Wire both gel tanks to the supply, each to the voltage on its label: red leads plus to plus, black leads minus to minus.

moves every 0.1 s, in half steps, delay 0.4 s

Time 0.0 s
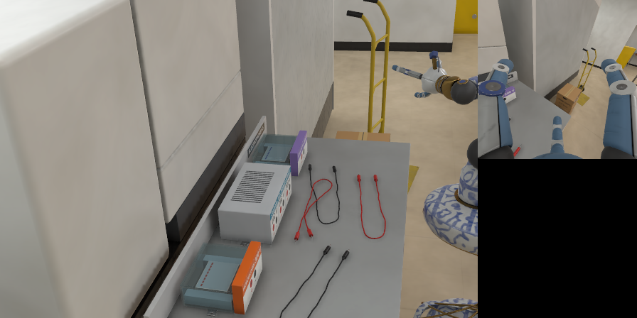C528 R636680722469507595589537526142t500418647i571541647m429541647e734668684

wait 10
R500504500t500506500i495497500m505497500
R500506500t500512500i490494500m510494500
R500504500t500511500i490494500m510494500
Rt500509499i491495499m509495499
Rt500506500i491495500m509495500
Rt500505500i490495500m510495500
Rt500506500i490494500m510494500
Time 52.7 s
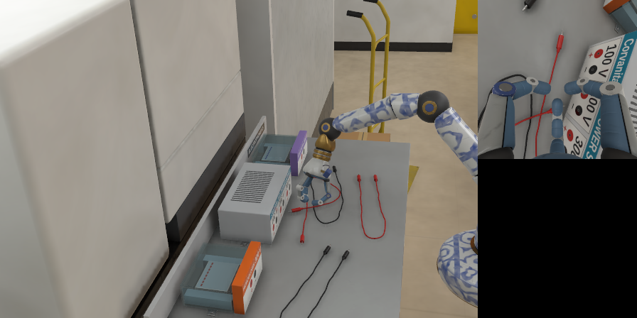C528 R537761654468586460408481533024t500480633i518510633m483510633e629681651

R484534463504468504500
R488530469502478502500
R491518483
hold
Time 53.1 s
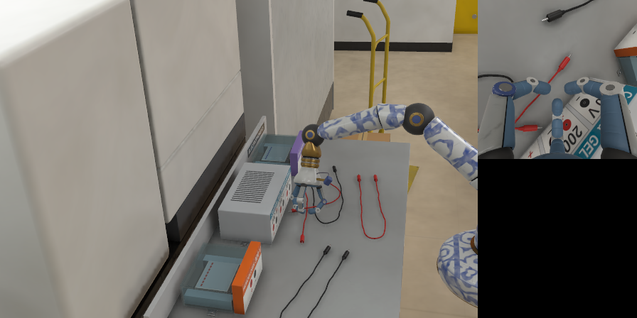C528 R533764644485588455403479491024t500480633i518510633m483510633e618690650

R502498500500500500500
hold
R500500500
R501506490500498502500
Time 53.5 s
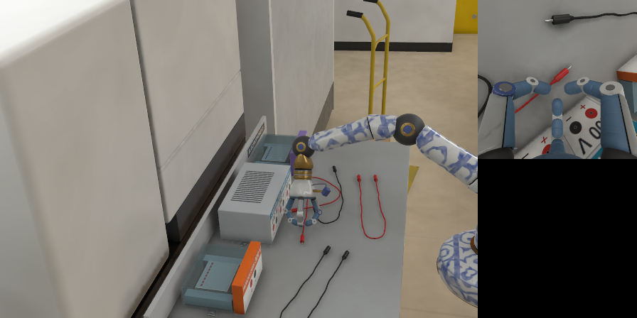C528 R530771638492589454406477473024t500480633i518510633m483510633e613696648

R499512478500494502500
R500518474500494500500
R500522474502494500500
R499522480
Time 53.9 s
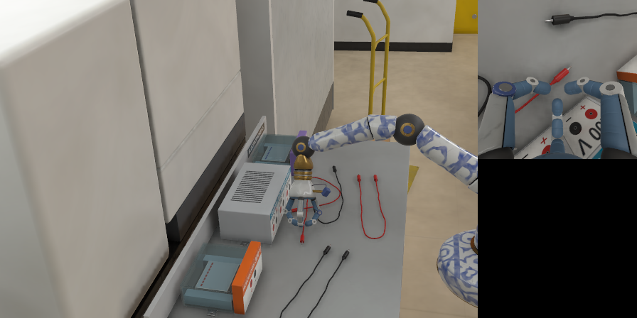C528 R530771637491589454406477473024t500480633i518510633m483510633e613696648

R501522488500498500500
R500520496
R500516498
R500508498
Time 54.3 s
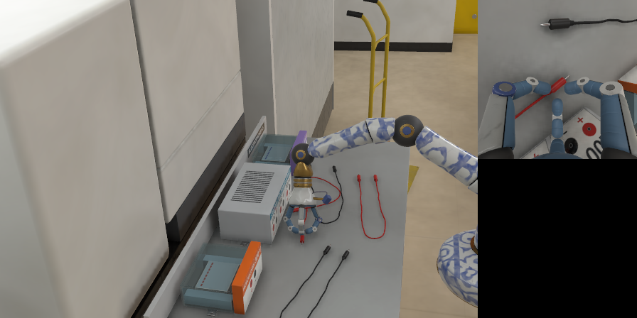C528 R530775632493589455408477469024t500480633i518510633m483510633e612697647

hold
Rm498500501
Rt500498502
Rt500502502i498499500m501498501
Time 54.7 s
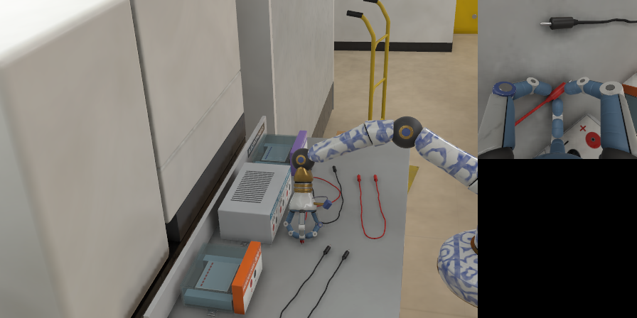C528 R530778631493589455408477468023t500481632i518510633m484510632e611698646

Rt500504501i496497500m503497501
hold
R498508498t500504500i496497500m504497500
Rt500503500i496498500m499500500
Rt500499500
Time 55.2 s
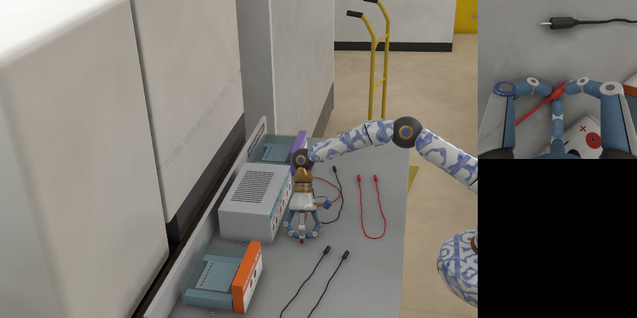C528 R530778631493589455408477468022t500482632i517510633m484510632e611698646

Ri496498501
hold
hold
Rt500501499i499500500m502499499
Rt500505497i495497497m506497496
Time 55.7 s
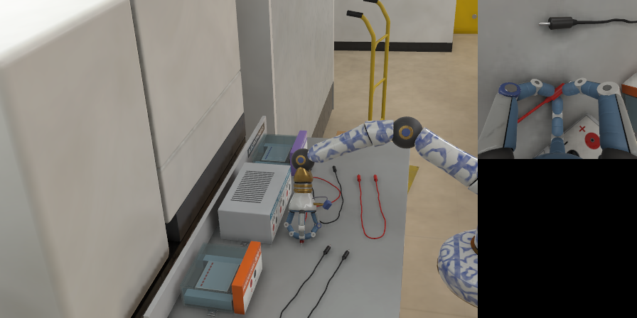C528 R530778631493589454408476468015t500486632i514508632m486508632e611698646

Rt500507496i492495495m510494494
Rt500507496i491495495m510494493
Ri493496498m509494494
Rt500507497i497498501
Rt500507496i499500503m509493493
Ri501500504m509492493
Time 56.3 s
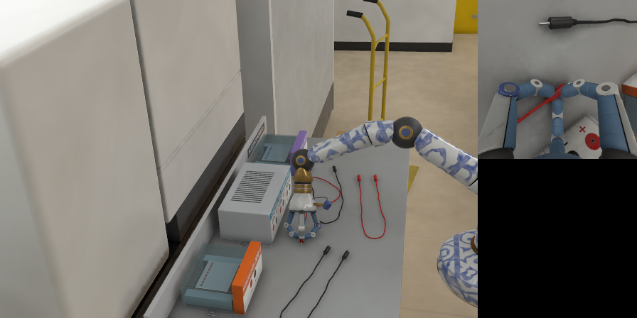C528 R530779631493589454408477468011t500487631i511507629m488508631e611698646

R500502500
R500492500
R500480500t500507495i501501505m509491492
R500464500t500506496i503502505m507491493
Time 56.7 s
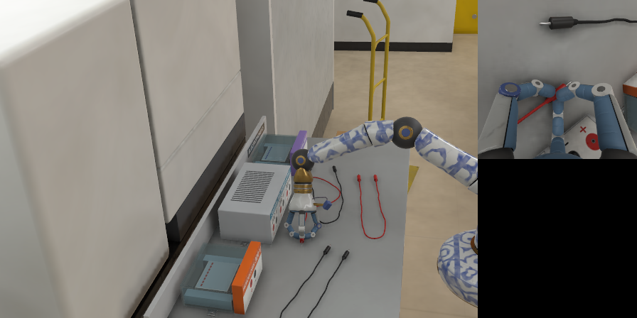C528 R530779631493589455408477468006t500488631i506504626m489508632e611698646

R500454500t500505496i504503505m506492493
R500456500
R500464500m506492493
R502478500
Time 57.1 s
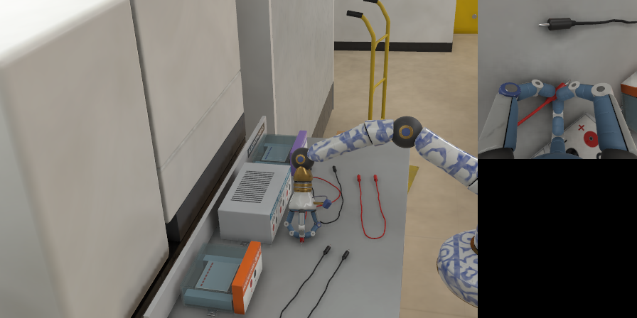C528 R530777631493589455408477468007t500487632i507504627m489508632e611697646

hold
hold
hold
hold
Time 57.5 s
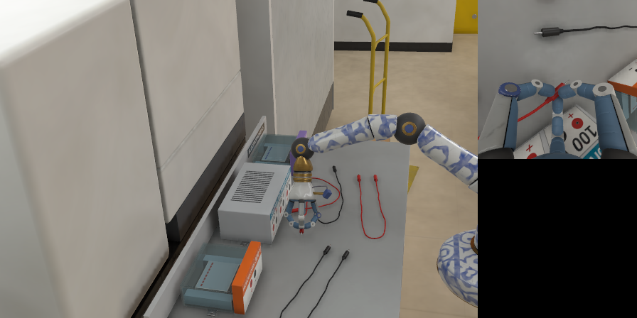C528 R530768631493589455408477468009t500487632i509506630m488507632e612694645

hold
Rt500506495i499499500
R497498492498506500500
R493494478498516498500
R489490459496528496500
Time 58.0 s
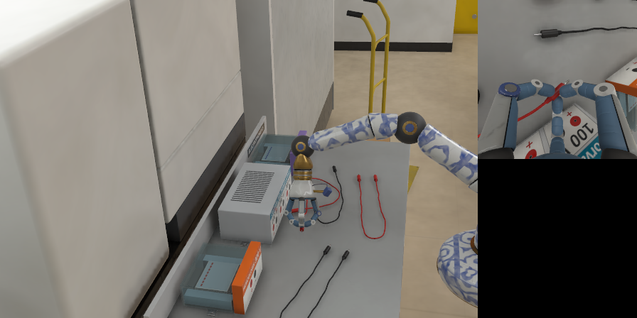C528 R530767631493589454408477468010t500487632i510507631m488507632e613693645

R486488443492538495500
R482484433490546495500
R479482424488552495500t500507495
R479484420488554495500t500508495i498498499m508492493
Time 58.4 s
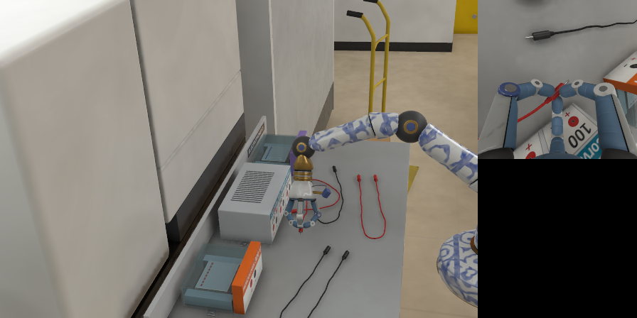C528 R529766627490588454405478477010t500487632i510506631m488507632e613692644

R479488420486554497500t500508494i496497498m508491491
R479494422486554499500t500509494m509491491
R481502423488554499500
R481508421488554501500t500508494
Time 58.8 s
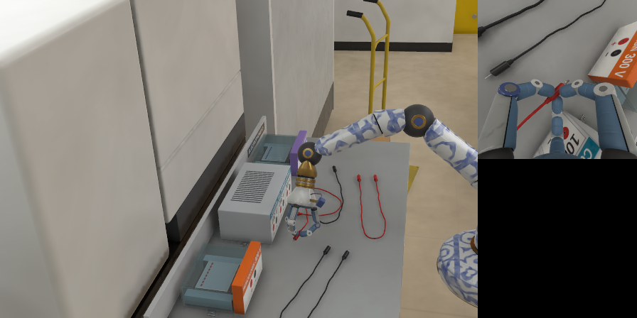C528 R524763612477585454403481514010t500487632i510506631m488507632e615685638

R481512421488556501500
R481514423488556503500i499499500m509490491
R481516423490556505500
R481516423490556505500
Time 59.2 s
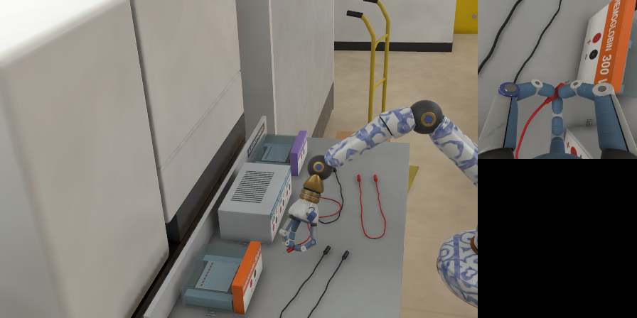C528 R519762595459582459417485554009t500487632i509505630m488507632e618677627

R481516421492554505500
R479516428493550508500
R470514438493546508500
R463510458496534506500i500500501
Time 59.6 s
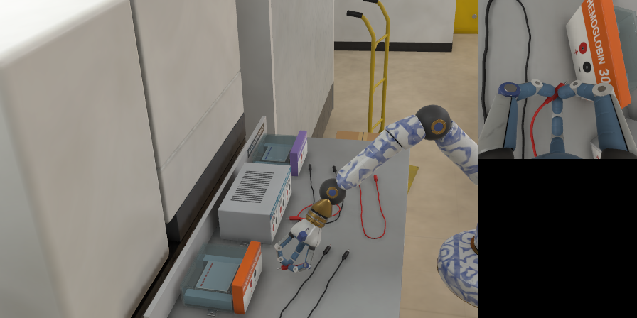C528 R514765578442577473448490585009t500487632i509505630m488507632e618674611

R459506481500518506500
R468506498
R486504503i502501503m508491492
Rt500506496m506492494
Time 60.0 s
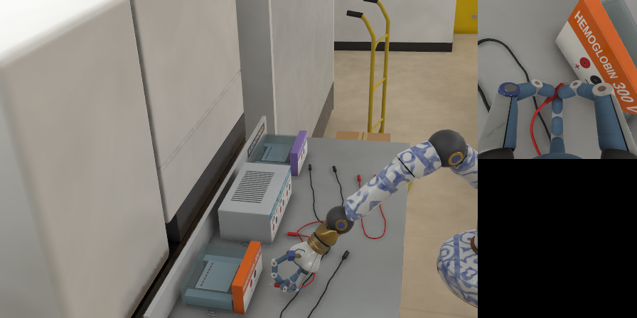C528 R507768564433573491481495598009t500487632i509505630m488507632e618679581

Rm506492493
Rt500507495
R496494504500502500500
R489486511
